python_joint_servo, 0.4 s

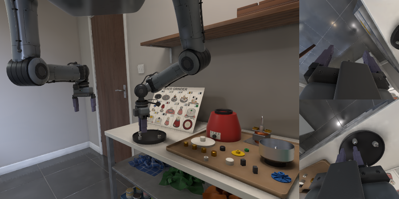R joints 12 16 -45 78 -54 -65 -20, 340 -87 77, 0 1 -100, 91 42 1, 26. L joints -8 2 -6 104 14 -96 -16, 382 234 189, 0 0 -100, -15 -99 0, 94. Torso joints 711. Base. Camera -559 -178 365, 99 5 -14, 5 -100 -5
right.servo_j([0.203, 0.278, -0.777, 1.364, -0.945, -1.142, -0.348])
right.gripper.move(0.026)
left.servo_j([-0.146, 0.039, -0.109, 1.816, 0.245, -1.672, -0.284])
left.gripper.move(0.094)
torso.move(0.711)
base.move(0.000, 0.000, 0.000)

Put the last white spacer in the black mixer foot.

right.servo_j([-0.094, 0.355, -0.513, 1.603, -0.865, -1.225, 0.037])
right.gripper.move(0.036)
left.servo_j([-0.146, 0.040, -0.109, 1.817, 0.245, -1.672, -0.284])
